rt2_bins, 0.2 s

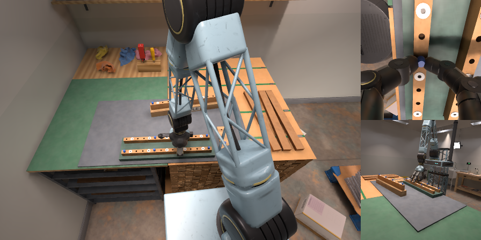R 467 149 87, 2 0 -100, 100 -7 2, 5, tips 0 -15 175, 30 97 176, 0 13 177, -30 95 176. Camera 13 195 939, 60 -7 -80, -11 -99 0

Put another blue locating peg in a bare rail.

0 128 128 133 128 128 128 255 128 116 133 128 130 127 128 145 137 128 129 127
